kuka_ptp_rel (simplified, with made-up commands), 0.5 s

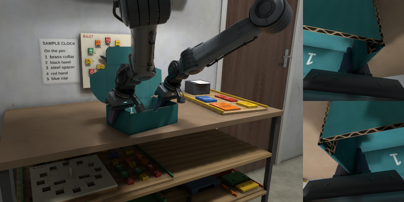R joints -26 -8 -15 88 16 -31 -10, 327 -105 37, 51 5 -86, -8 100 1, 18. L joints -25 2 -28 88 29 -32 6, 308 121 36, 51 4 -86, -8 100 0, 13. Torso joints 673. Base. Camera -490 515 314, 79 -56 -23, -58 -82 1

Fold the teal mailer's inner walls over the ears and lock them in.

R: PTP_REL {A1 0.01, A2 0.18, A3 0.04, A4 -0.09, A5 -0.13, A6 0.08, A7 -0.04}
R: GRIP(13.8)
L: GRIP(9.0)
